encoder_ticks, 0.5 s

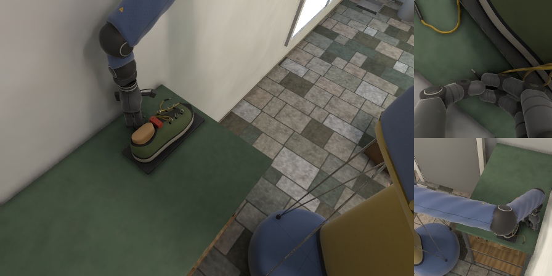R joints 93 37 -129 84 -52 6 40, 826 -350 2, 0 1 -100, -13 99 1, 0, tips 0 -8 158, 15 7 160, -15 4 160. Torso joints 829. Base. Camera 585 218 792, -2 -54 -84, -100 -4 5
3105,2471,579,2999,1452,2117,2506,0,0,-8,158,15,7,160,-15,4,160,829,0,0,2048

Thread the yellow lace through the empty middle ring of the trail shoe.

3098,2491,625,3011,1410,2098,2493,0,0,-6,157,15,3,159,-15,2,159,830,0,0,2048
